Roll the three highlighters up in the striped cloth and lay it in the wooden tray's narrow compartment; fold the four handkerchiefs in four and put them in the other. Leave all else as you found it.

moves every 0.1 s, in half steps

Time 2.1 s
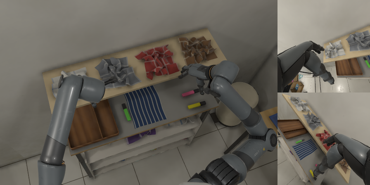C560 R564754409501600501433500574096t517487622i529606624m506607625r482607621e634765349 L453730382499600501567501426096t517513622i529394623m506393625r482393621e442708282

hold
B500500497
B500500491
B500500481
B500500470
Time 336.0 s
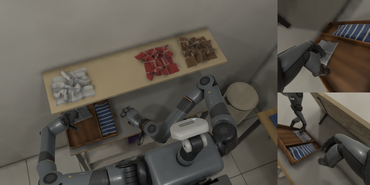C560 R493835403469589533439455565032t517523623i526571624m506571625r485571621e593789426 L419859406499600498491497400050t517486624i527420625m506420625r484420621e423774305

L519504500504484499500t500502500i500499500m500499500r500499500
L519502500504486499500t500506500i501494500m500494500r499494500
L517504500504488499500t500502500i500498500m500498500r500499500
L513504500t500507500i501493500m500493500r499493500
L509506499502496501500t500502500i500498500m500498500r500498500
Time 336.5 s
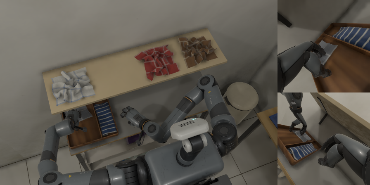C560 R493835403469589533439455565032t517523623i526571624m506571625r485571621e593789426 L424860406500600501501501400063t517493624i527413625m506413625r484413621e423771304

L507510498t500507500i501493500m500493500r499493500
L505514498
L503512499
Lr500498500
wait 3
L500500500
L500502500
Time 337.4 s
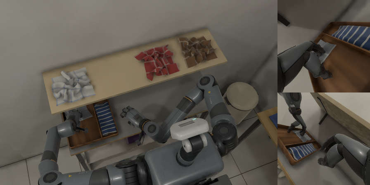C560 R493835403469589533439455565032t517523623i526571624m506571625r485571621e593789426 L424863405499600502502502400074t516499624i528408625m506408625r483407621e423772305

hold
L500502500
L500502500
L500504500
hold
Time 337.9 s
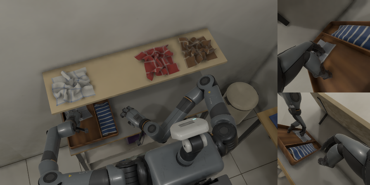C560 R493835403469589533439455565032t517523623i526571624m506571625r485571621e593789426 L424863406499600502502502400074t516499624i528408625m506408625r483407621e423772305

L501502498
L499502497
L495502496
L491502497
L489502496
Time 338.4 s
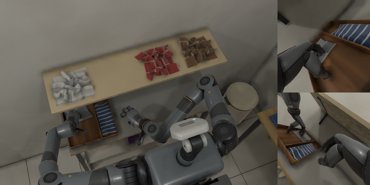C560 R493835403469589533439455565032t517523623i526571624m506571625r485571621e593789426 L423864405499600502502502400074t516499624i528408625m506408625r483407621e423773304

L489502494
L489502494
L489502496
L491502497
L491502495
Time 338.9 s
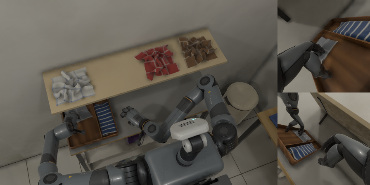C560 R493835403469589533439455565032t517523623i526571624m506571625r485571621e593789426 L420865404499600502502502400074t516499624i528408625m506408625r483407621e423773304

L491502495
L493500495
L496500499
L498500499
hold
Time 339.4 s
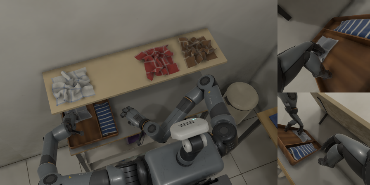C560 R493835403469589533439455565032t517523623i526571624m506571625r485571621e593789426 L419865403499600502502502400074t516499624i528408625m506408625r483407621e424773303

hold
L500500500
L500502500
L500504500
hold
L500504500
hold
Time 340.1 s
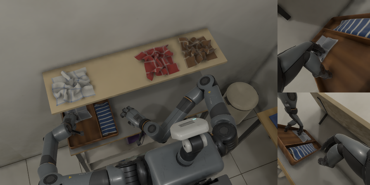C560 R493835403469589533439455565032t517523623i526571624m506571625r485571621e593789426 L419866403499600502502502400074t516499624i528408625m506408625r483407621e424774303

L499504497
hold
L494502498
L491502497
L491504497
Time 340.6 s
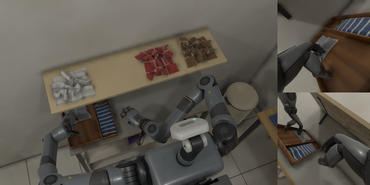C560 R493835403469589533439455565032t517523623i526571624m506571625r485571621e593789426 L418866402499600502502502400075t516499624i528408625m506407625r483407621e424774303

L491504497
L491502495
L491504495
L492504497m500501500
L492504497
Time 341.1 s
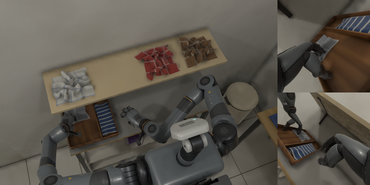C560 R493835403469589533439455565032t517523623i526571624m506571625r485571621e593789426 L416866402499600502502502400075t516499624i528408625m506407625r483407621e424775302

hold
Li500500499
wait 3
Li500500501
L500494500
L499482497
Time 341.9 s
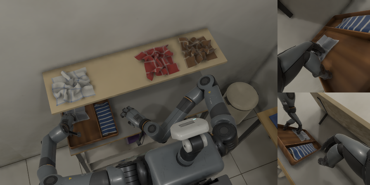C560 R493835403469589533439455565032t517523623i526571624m506571625r485571621e593789426 L415866402499600502502502400075t516499624i528407625m506407625r483407621e424774302

L498468495504500499500
L494452487513502498500
L493452485518504498500
L491462482519504500500
L491472484519504500500
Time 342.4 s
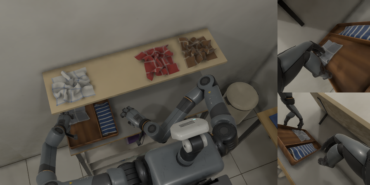C560 R493835403469589533439455565032t517523623i526571624m506571625r485571621e593789426 L414855399500599513500513401074t516499624i528408625m506408625r483407621e426768294

L488476481517502500500e515510452
L480470474522500499500e520522437
L472466465523498500500e527542429
L466468458523496500500
L463474460521496501500
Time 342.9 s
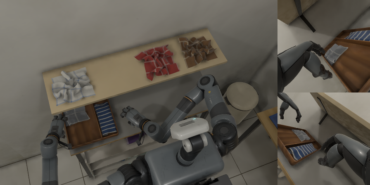C560 R493835403469589533439455565032t517523623i526571624m506571625r485571621e593788426 L408846392501595532500532405074t516499624i528408625m506408625r483407621e432776278

L468482465515496501500
L477488475511496500500
L489494488
hold
hold
hold
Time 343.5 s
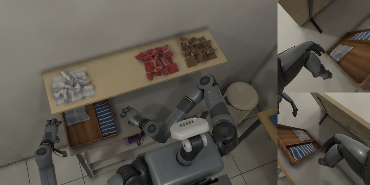C560 R493835403469589533439455565032t517523623i526571624m506571625r485571621e593788426 L402843387500592540503540408074t516499624i528408625m506408625r483407621e437782271

hold
B496500500
B486500500
B471500500
B457500500
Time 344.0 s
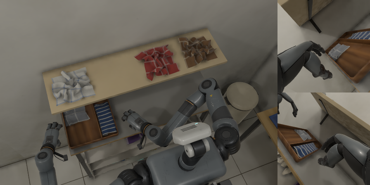C560 R495836396469589532439455565032t517523623i526571624m506571625r485571621e595788420 L405844380500592539503539408074t516499624i528408625m506408625r483407621e439782265

B448500500
B444500500
B444500499
B450500499
B460500499
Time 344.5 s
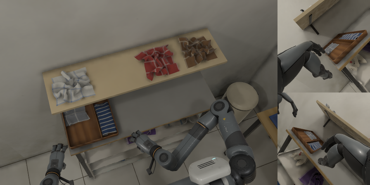C560 R506835367469589533439455565032t517523623i526571624m506571625r485571621e605788392 L415843351500592540502540408074t516499624i528408625m506408625r483407621e448782238

B473500500
B488500500
hold
hold
B499500500
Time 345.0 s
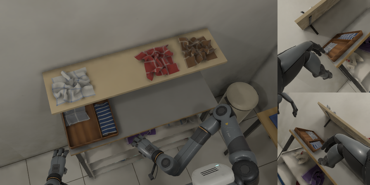C560 R507836363469589533439455565032t517523623i526571624m506571625r485571621e607788386 L417844348500592540502540408074t516499624i528408625m506408625r483407621e451782231

L500490500503500503500
L497478508507500505500
L491466520512500508500e500498500
L485454531515500512500e500496500
L484440535517498517500e499502502
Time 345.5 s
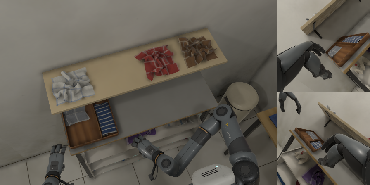C560 R507835363469589533439455565032t517523623i526571624m506571625r485571621e607788385 L414835352493587549499549413074t516499624i528408625m506408625r483407621e451782231

L484428535519496519500e499504502
L482420534520496522500e499504502
L482418534519496524500e499504502
L482418532519494524500e499504502
L486420527517494525500e499506502
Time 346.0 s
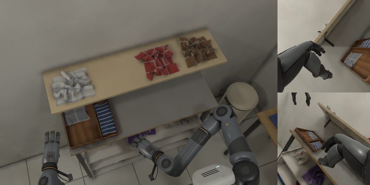C560 R507835362469589533439455565032t517523623i526571624m506571625r485571621e607788385 L409812362474573563491563423074t516499624i528408625m506408625r483407621e450782232

L490422522510494525500e499506504
L494428517507494524500e499508504
L497438514502494520500e499510504
L499450508493494513500e498512506
L504466501487494502500e497516509
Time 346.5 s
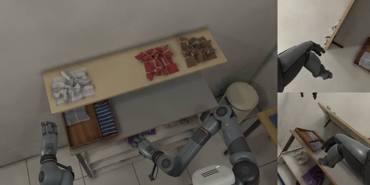C560 R507835362469589533439455565032t517523623i526571624m506571625r485571621e607788385 L407795365459568561484561422074t516499624i528408625m506408625r483407621e450784233

L501482492481492489500e499528510
L500498483476492477500e497530514
L504506476475494470500e497526516
L509510474476496466500e497524516
L516510474478500467500e494518517
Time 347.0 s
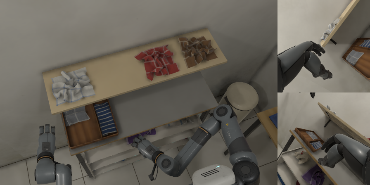C560 R507835362469589533439455565032t517523623i526571624m506571625r485571621e607788385 L408796359475587542502544410074t516499624i528408625m506408625r483407621e449791237

L519510475479502469500e494516517
L521508478482502473500e497516516
L522504480485504478500e497512514
L520502484487506483500e496508511
L517500487491504488500e497506509
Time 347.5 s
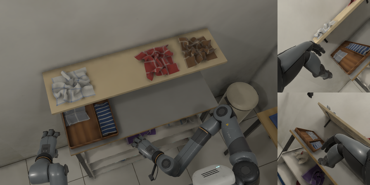C560 R507835362469589533439455565032t517523623i526571624m506571625r485571621e607788385 L414798353495596529507529405074t516499624i528408625m506408625r483407621e448795241

L509500493494502492500e498504506
L503500497
hold
hold
R492484506498500499500t500499500i500501500m500501500r500501500 L501494503499502502500
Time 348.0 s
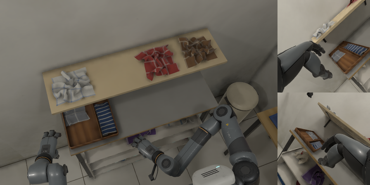C560 R507835362469589533439455565032t517523623i526571624m506571625r485571621e607788385 L415798352498596528507528404074t516499624i528408625m506408625r483407621e448796241

R483466511497500497500t500497500i500503500m500503500r500503500 L501488504t500501500i500499500
R472448520496500494500 L498482506498502499500t500496500i500501500m500501500
R464436525496502494500t500497500r500503500e480462503 L497478509498504499500t501500500i500501500m500499500
R459432526493502495500t500497500i500502500m500503500r500503500e478458503 L497476514t500495500i500502500m500502500
R458430528493502495500t500497500i500502500e476454502 L497476516500504500500t500501500i500499500m500500499r500501500
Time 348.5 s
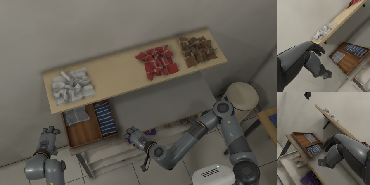C560 R498819368474592528438461568040t517519623i526575624m506575625r485575621e604780386 L415792355499596526505526404071t517496624i528409625m506409625r483407621e445792244

R460430530495502496500t500496500i500503500m500504500r500503500 L496474518500504500500i500500499m500501500
R458432530495502496500m500502500 L495474520500504500500m500499500
R458432530495502496500t500496500i500504500m500503500r500504500 L496472522500504500500
R458432530497502497500t500498500r500502500 L496472522
R458432530497502497500t500497500i500504500m500504500r500504500e469458491 L496474522499504502500i500500501
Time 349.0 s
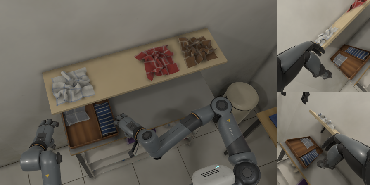C560 R487801377478595524438467571048t517515623i527579624m506579625r485579621e596771386 L414785361500597526501526403073t517498624i528409624m506408624r483408621e442785250

R458434530497502497500i500502500m500502500r500502500 L496476522m500501500r500501500e491468520
R458432530497502497500t500496500i500503500m500503500r500503500 L497474527500504500500e492458516
R458432528497504497500 L498470529t500499500i500501500e491458520
R458434528497504497500t500497500i500503500m500503500r500503500e478480490 L498470531500504500500t500497500i500502500m500501500e493460525
R455434531496504499500e460468480 L498468535502504501500t500499500i500501500r500501500
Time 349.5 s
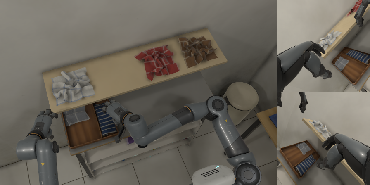C560 R475782384482596521439472574056t516510623i527583624m506583625r484583621e587760382 L413778368501597525497525403070t517496624i528410625m506409624r483409621e439774256

R453444537497504497500t500496500i500503500m500504500r500504500 L498474542502504501500t500498500i500501500m500502500
R449450543499504497500t500498500i500502500m500502500r500502500 L498476548t500492500i500504500m500504500r500501500
R446474551t500497500i500503500m500503500r500503500 L495486556t500499500i500501500m500501500
R445496559502502501500 L495498564t500493500i500504500m500502500r500501500
R445510566501504503500t500498500i500502500m500502500r500502500 L497510569500502500500t500504500i500499500m500499500
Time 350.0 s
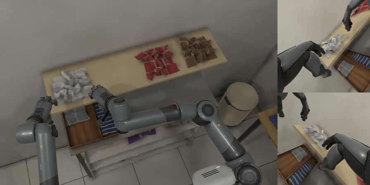C560 R461774398485597520440475576063t516507623i527587625m506587625r484587621e573755374 L412775383501597526495526403062t517491624i527413625m506412624r484410621e437768269

R450516565 L500518568
R462518553m500501500 L502518556
R479518537 L503516539
R491510518 L502510518
L501502504
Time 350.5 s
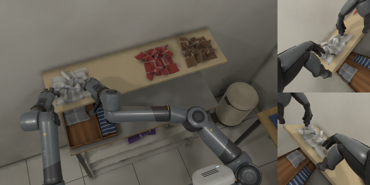C560 R453778408484597520441475577065t516506623i527587625m506588625r484588621e564757368 L411779394501597526495526403068t517496624i527411625m506411624r484410621e437774283

R502500501
hold
hold
hold
R501530503 L501528498t500501500i500499500m500499500r500499500
R502554505e504520512 L501554498500498500500e499510478
